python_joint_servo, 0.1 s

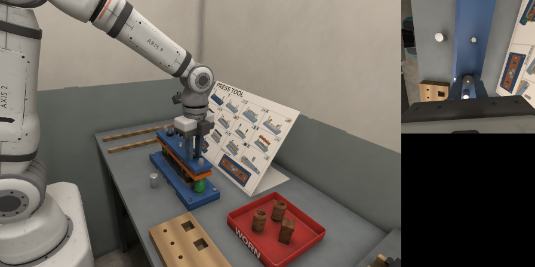R joints 5 9 116 0 54 72, 483 -36 141, 0 0 -100, 98 22 0, 24. Torso joints 410. Base. Camera 187 -529 490, 48 76 -44, 85 -52 4
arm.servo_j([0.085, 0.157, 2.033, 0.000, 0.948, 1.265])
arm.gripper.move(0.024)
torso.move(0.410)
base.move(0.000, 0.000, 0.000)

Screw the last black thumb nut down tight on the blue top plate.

arm.servo_j([0.086, 0.155, 2.037, 0.008, 0.946, 1.757])
arm.gripper.move(0.000)
